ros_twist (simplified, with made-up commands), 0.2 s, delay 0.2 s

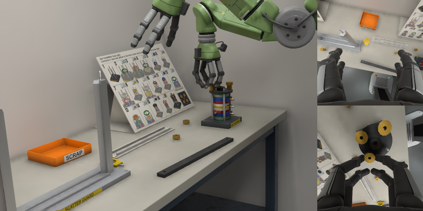R 530 -93 151, 0 0 -100, -95 31 0, 19, tips 18 -17 146, 18 17 145, -18 9 142, -18 -9 142. L 469 321 348, 47 8 -88, 17 -99 0, 126, tips 18 74 147, 18 -74 147, -18 -74 147, -18 74 147. Base. Camera -246 1350 478, 55 -80 -23, -83 -56 -5

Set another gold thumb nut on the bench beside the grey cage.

right_twist: {linear: {x: -0.011, y: 0.002, z: 0.005}, angular: {x: 0.00, y: 0.00, z: 0.60}}
right_gripper: {position: 0.003}
right_thumb: {thumb_x: 0.000, thumb_y: 0.009, thumb_z: -0.004}
right_index: {index_x: 0.000, index_y: -0.005, index_z: -0.001}
right_middle: {middle_x: 0.000, middle_y: 0.000, middle_z: 0.000}
right_ring: {ring_x: 0.000, ring_y: 0.000, ring_z: 0.000}
left_twist: {linear: {x: 0.000, y: 0.000, z: 0.000}, angular: {x: 0.00, y: 0.00, z: 0.00}}
left_gripper: {position: 0.126}
left_thumb: {thumb_x: 0.000, thumb_y: 0.000, thumb_z: 0.000}
left_index: {index_x: 0.000, index_y: 0.000, index_z: 0.000}
left_middle: {middle_x: 0.000, middle_y: 0.000, middle_z: 0.000}
left_ring: {ring_x: 0.000, ring_y: 0.000, ring_z: 0.000}
cmd_vel: {linear: {x: 0.000, y: 0.000}, angular: {z: 0.00}}
